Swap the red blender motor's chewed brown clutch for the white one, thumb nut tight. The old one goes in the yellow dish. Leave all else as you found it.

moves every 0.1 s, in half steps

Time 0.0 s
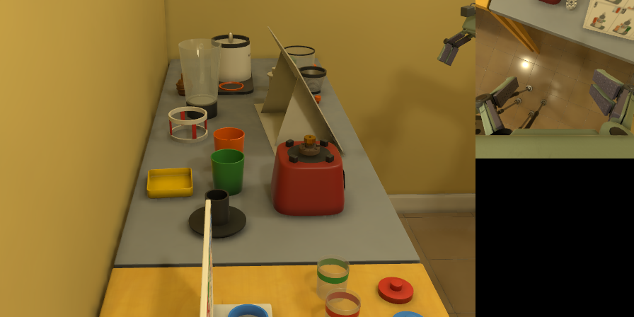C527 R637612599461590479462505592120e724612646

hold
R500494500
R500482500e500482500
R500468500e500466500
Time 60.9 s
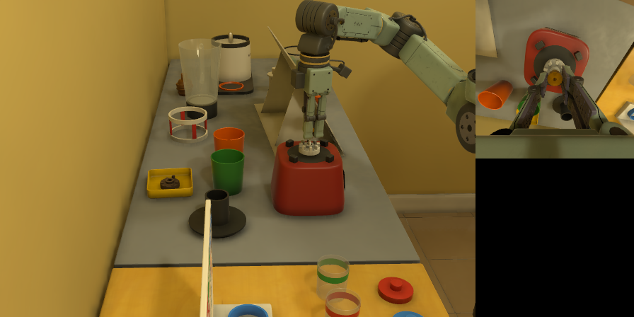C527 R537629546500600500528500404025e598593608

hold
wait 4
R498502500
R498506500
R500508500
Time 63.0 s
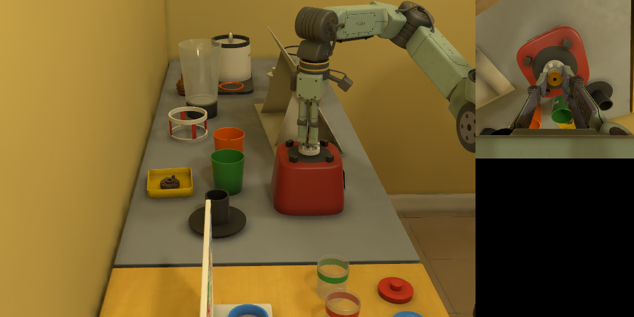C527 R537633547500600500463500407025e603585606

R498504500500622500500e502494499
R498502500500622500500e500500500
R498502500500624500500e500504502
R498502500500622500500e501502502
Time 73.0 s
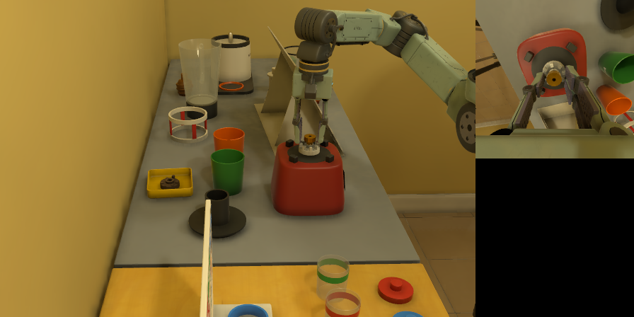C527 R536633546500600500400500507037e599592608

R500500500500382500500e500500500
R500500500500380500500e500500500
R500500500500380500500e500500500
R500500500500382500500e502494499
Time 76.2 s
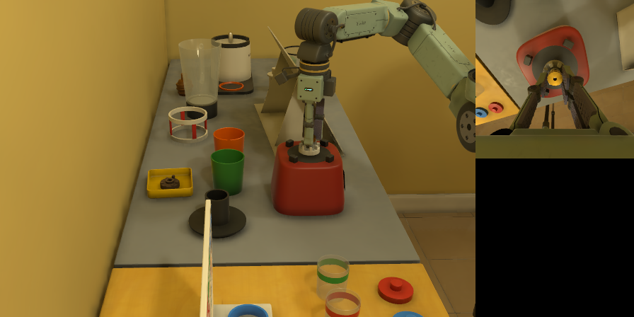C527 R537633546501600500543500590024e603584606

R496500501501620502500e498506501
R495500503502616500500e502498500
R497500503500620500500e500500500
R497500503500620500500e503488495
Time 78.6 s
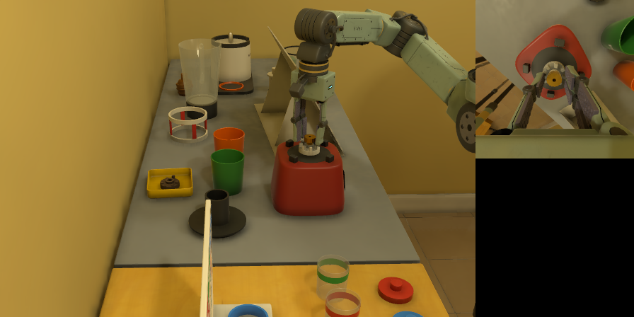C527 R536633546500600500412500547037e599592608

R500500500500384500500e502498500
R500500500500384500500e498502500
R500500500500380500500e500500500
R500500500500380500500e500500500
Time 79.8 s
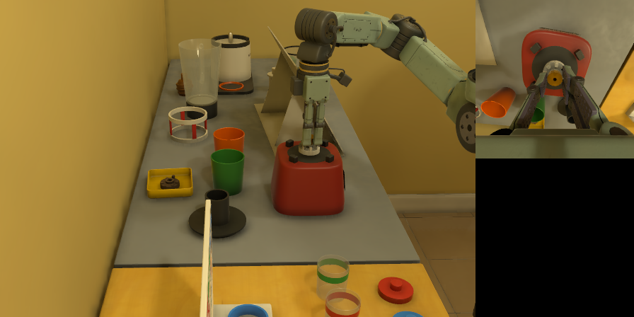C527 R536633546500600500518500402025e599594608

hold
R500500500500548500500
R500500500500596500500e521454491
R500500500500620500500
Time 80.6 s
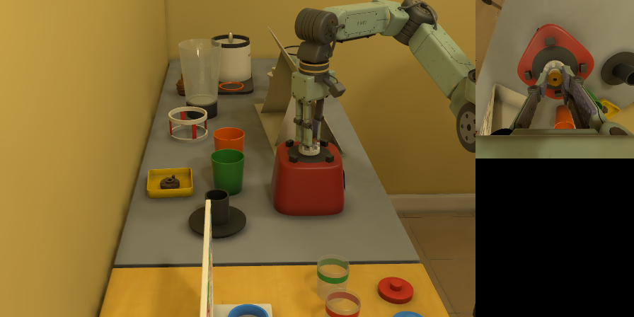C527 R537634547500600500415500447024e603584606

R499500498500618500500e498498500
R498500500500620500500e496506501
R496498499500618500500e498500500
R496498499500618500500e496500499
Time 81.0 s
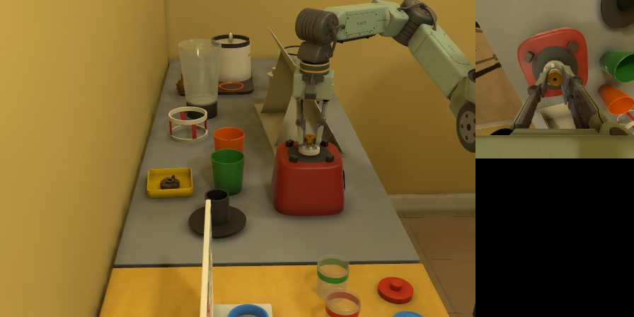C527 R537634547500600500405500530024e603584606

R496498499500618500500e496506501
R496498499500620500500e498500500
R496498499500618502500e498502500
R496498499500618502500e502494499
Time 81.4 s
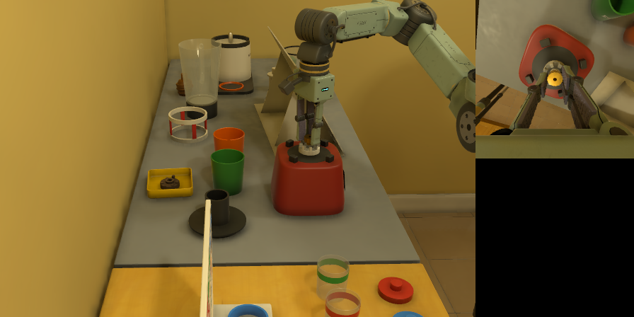C527 R537634546501600500460500592024e603584606

R496498501500618502500e499498498
R496498501500618502500e498506501
R496498501500618500500e500498500
R496498501500620500500e498500500
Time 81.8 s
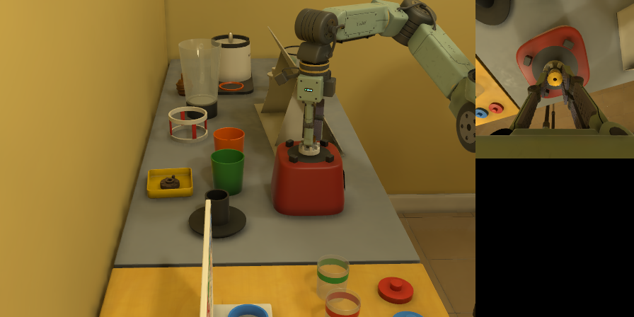C527 R537634546501600500544500590024e603584606

R498498501501618502500e498506501
R498498501502620500500e500500500
R498498501502620500500e498500500
R498498501502618500500e503486495
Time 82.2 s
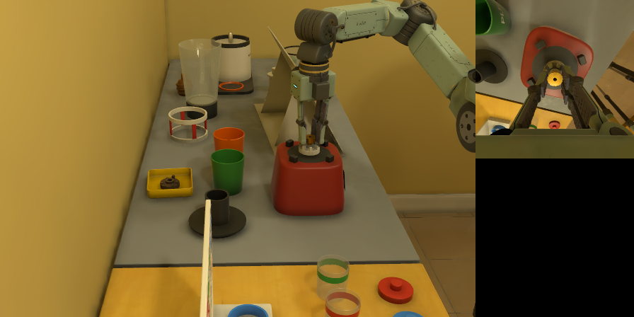C527 R537634546500600500594500535024e603584606

R498498501500610500500e500496498
R498498501500570500500e498506501
R500498502500528500512
hold
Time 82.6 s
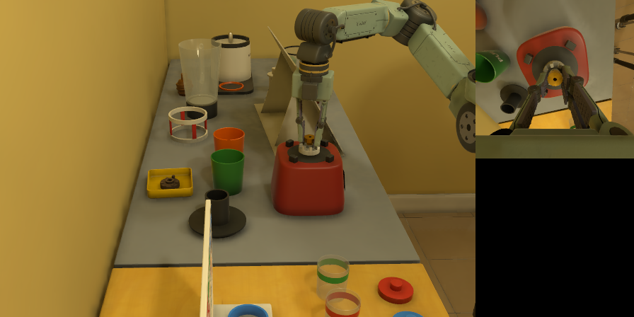C527 R536634546500600500596500473026e603584606

R500498500500492500500
R500500500500452500500
R500500500500410500500
R500502500500388500500
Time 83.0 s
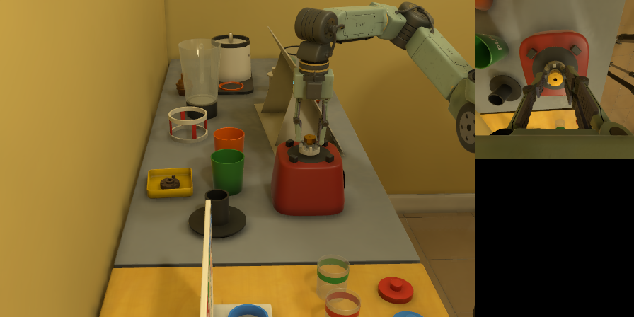C527 R536633547500600500600500505037e602588607

R500500500502386500500e484528504
R500500500502384500500e489520503
R500500500500386500500e496502499
R500502500500384500500e498502500
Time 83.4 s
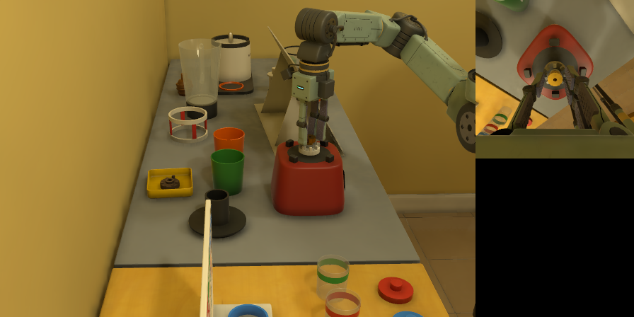C527 R536633546500600500563500578037e599593608

R500500500500386500500e502494499
R500500500500386500500e502494499
R500500500500384500500e500500500
R500500500500386500500e498506501
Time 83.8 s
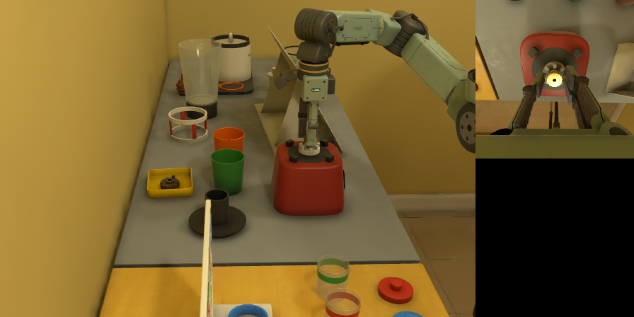C527 R536633546500600500484500599037e599592608

R500500500500388500500e498506501
R500500500500386500500e502494499
R500500500500384500500e502498500
R500498500500386500500e502496500
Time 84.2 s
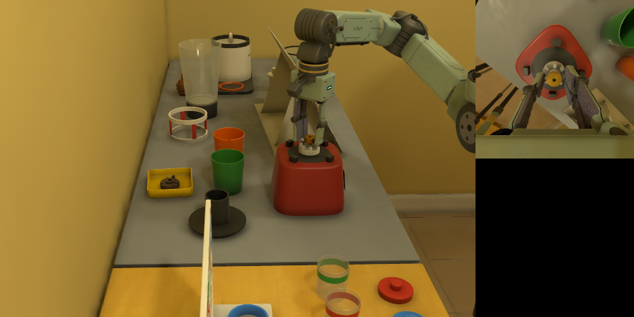C527 R536633546500600500417500555037e599592608

R500500500500386500500e498506501
R500500500500386500500e498502500
R500500500500386500500e502496499
R500500500500386500500e502498500
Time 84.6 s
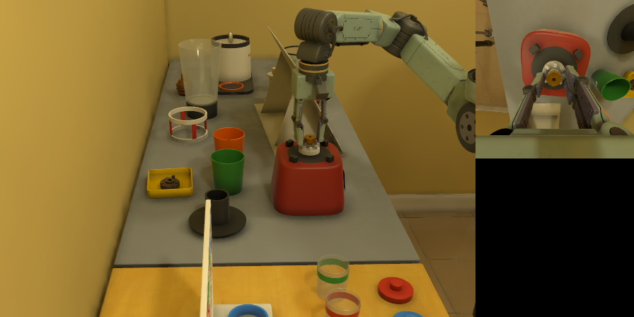C527 R536633546500600500403500475037e599592608

R500500500500386500500e504496501
R500500500500384500500e496506501
R500500500500384500500e500500500
R500500500500386500500e498502500
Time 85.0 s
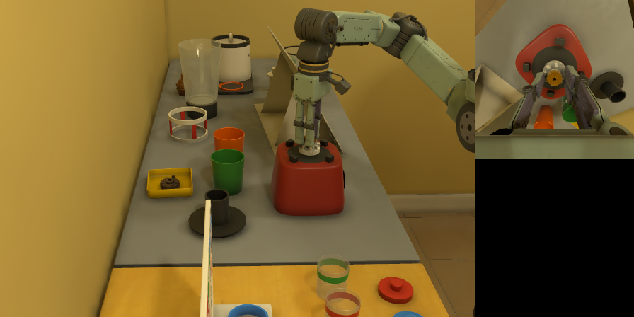C527 R536633546500600500444500417037e599593608

R500500500500386500500e500500500
R500500500500386500500e493514502
R500500500500392500477
R500500500500432500500
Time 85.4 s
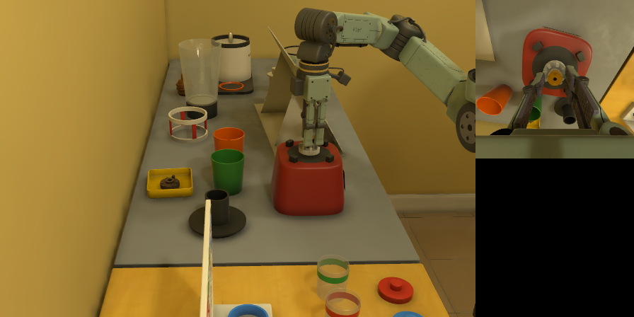C527 R536633546500600500532500405035e598596609

R500502500500472500500
R500500500
hold
hold
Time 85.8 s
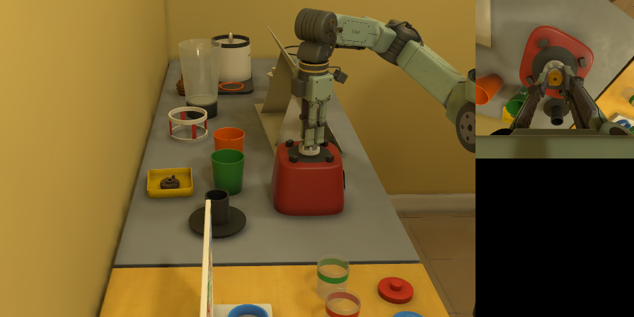C527 R536633546500600500544500410025e597598609

R500500500500548500500
R500500500500596500500
R500500500500618500500e527442490
R500500500500620500500
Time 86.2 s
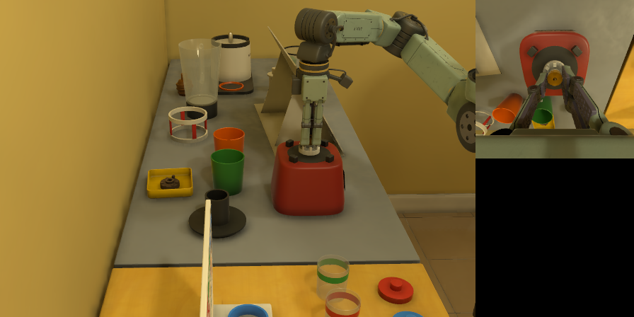C527 R536633547500600500490500400025e600591608

R500500500500618500500
R500500500500616500500e508476492
R498500500500618500500e500494498
R498500500500618500500e499498498
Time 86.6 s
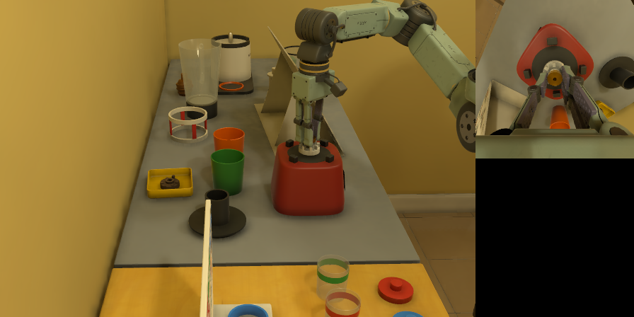C527 R537634547500600500419500441025e603584607

R498500500500620500500e496504499
R498500500500618500500e496502499
R498500500500618500500e496500499
R496498499500618500500e496498499
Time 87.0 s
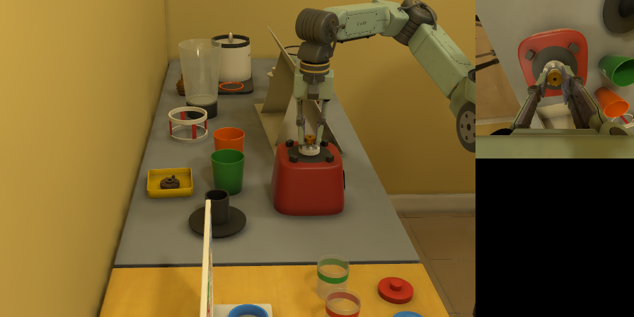C527 R537634547500600500403500523025e604584606

R496498499500620500500e499496498
R496498499500616500500e496502499
R496498499500618500500e498502500
R496498499500618502500e500500500
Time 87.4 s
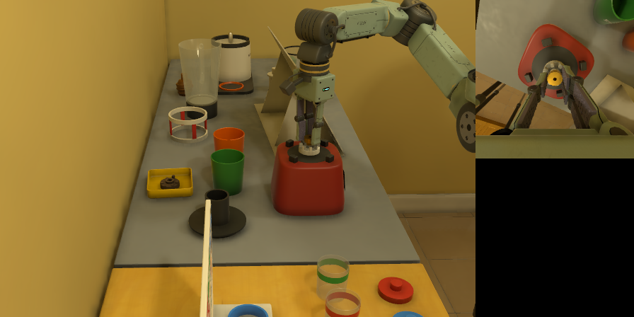C527 R537634546501600500455500589025e603584606

R496498499500618502500e498504501
R496498501500620502500e501502502
R496498501500616502500e500500500
R496498501500616502500e498506501
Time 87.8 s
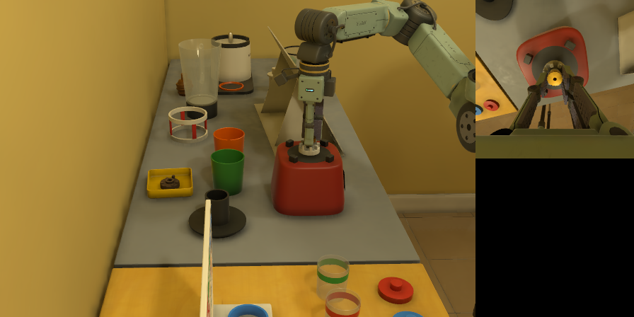C527 R537634546501600500528500596025e603584606

R496498501500618502500e500500500
R496498501500616500500e500500500
R498498501500604500500e503492497
R498498501502590500500e498504501
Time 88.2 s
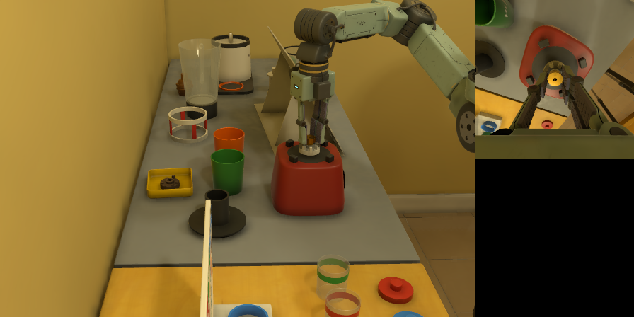C527 R537634546501600499593500538025e603584606

R498498501502572500500e498504501
R498498500500550500500
R498498500500528502500
R498498500500512502500
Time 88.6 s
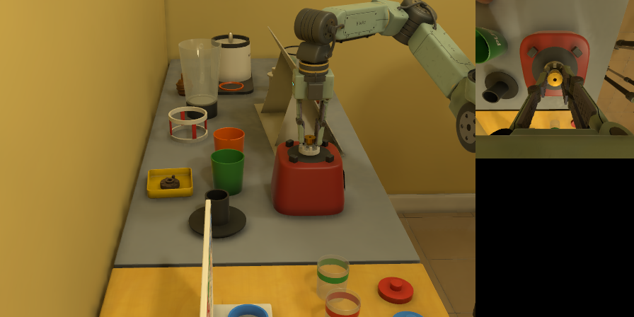C527 R537634547500600500600500501024e603583606

hold
hold
R498498500500502500519
hold
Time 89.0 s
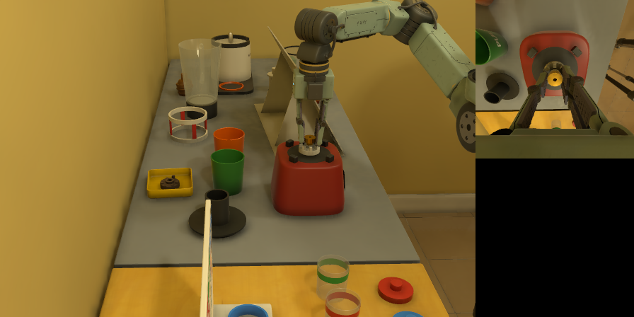C527 R536634547500600500600500500026e604583606

R498500500500502500500
R500500500
hold
hold
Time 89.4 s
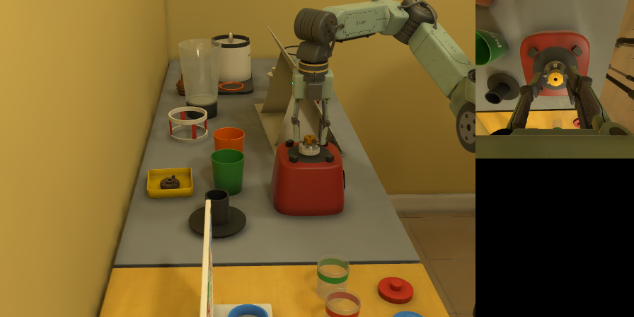C527 R536633546500600500600500499044e603583606

R500486500500500500506
R500462500
R506440499501490504540
R515426498504472509540
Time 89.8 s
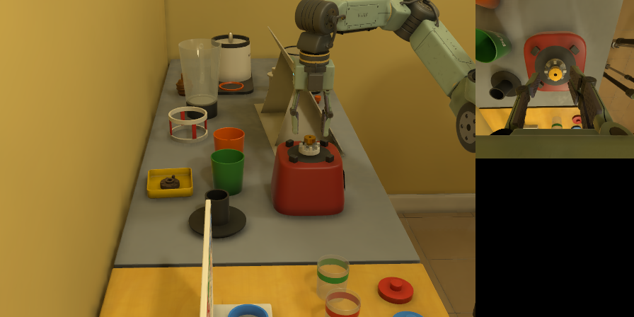C527 R537626546499600500600501501056e604580605

R526430494505454514500e521498505
R537446493508442518500e523514514
R546462491512436519500e526524519
R550472490516436520500e526526519
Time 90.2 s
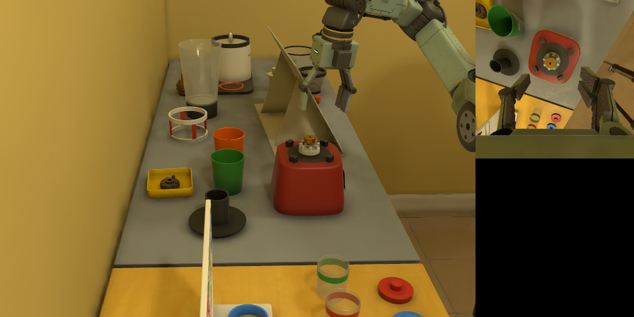C527 R544614545486599503591512539090e610582607

R554478489516436518500e524528518
R556480489517442516500e527522515
R556482489516454512500e543500509
R550486490511472507500e545486501
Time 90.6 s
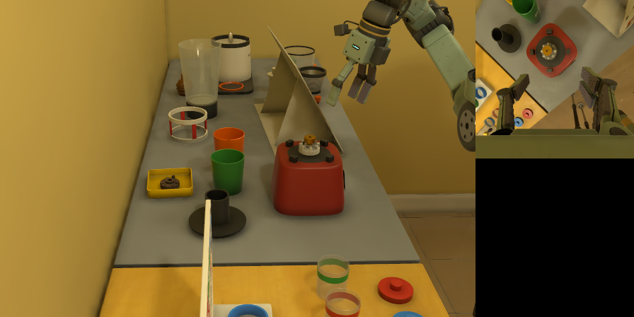C527 R556610543471596506565515574089e617586610

R535490492504486501500e529488499
R515496498500496500500e510500500
hold
hold
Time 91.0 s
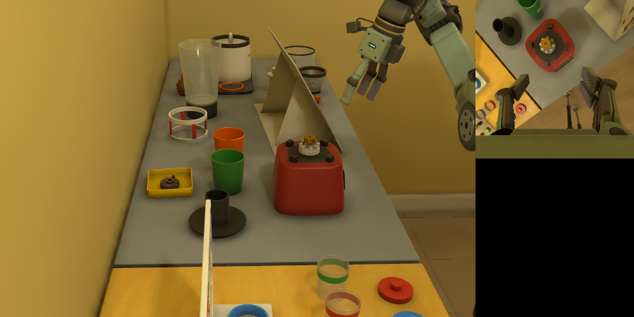C527 R560608542469595506561515578089e621585610

hold
hold
hold
hold
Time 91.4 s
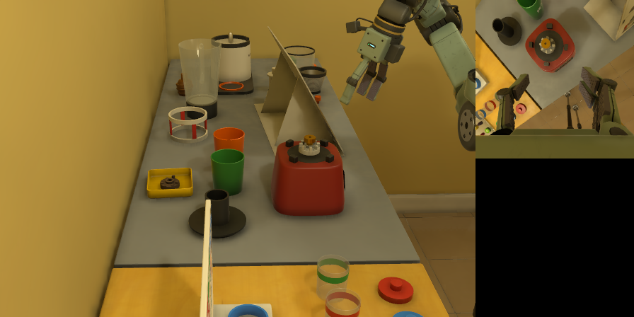C527 R560608542470595506561515578089e621585610

hold
hold
hold
hold
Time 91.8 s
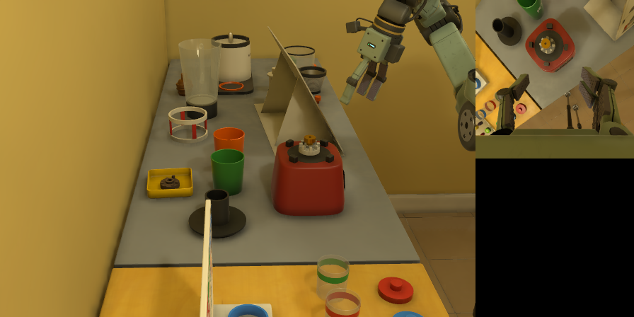C527 R560608542470595506561514578089e621585610

done
